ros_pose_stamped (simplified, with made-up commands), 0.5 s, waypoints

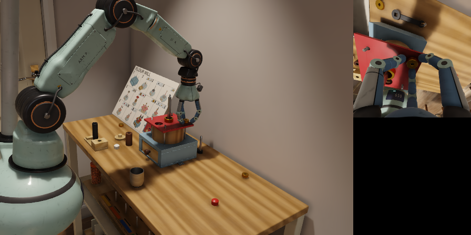R 530 16 170, 0 0 -100, -19 -98 0, 33, tips 0 -24 146, 22 12 147, -21 12 147. Base. Camera -203 -941 641, 54 76 -36, 82 -57 5
pose: {position: {x: 0.5304, y: 0.0160, z: 0.1701}, orientation: {x: 0.995, y: -0.098, z: 0.001, w: 0.001}}
gripper: {position: 0.0330}
thumb: {thumb_x: 0.0000, thumb_y: -0.0241, thumb_z: 0.1464}
index: {index_x: 0.0218, index_y: 0.0118, index_z: 0.1468}
middle: {middle_x: -0.0213, middle_y: 0.0123, middle_z: 0.1469}
base: {forward: 0.0000, left: 0.0000, turn_left: 0.000}

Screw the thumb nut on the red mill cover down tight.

pose: {position: {x: 0.5304, y: 0.0163, z: 0.1701}, orientation: {x: 0.884, y: 0.467, z: 0.002, w: 0.001}}
gripper: {position: 0.0188}
thumb: {thumb_x: 0.0000, thumb_y: -0.0168, thumb_z: 0.1444}
index: {index_x: 0.0127, index_y: 0.0074, index_z: 0.1439}
middle: {middle_x: -0.0126, middle_y: 0.0070, middle_z: 0.1440}
base: {forward: -0.0001, left: 0.0001, turn_left: 0.000}
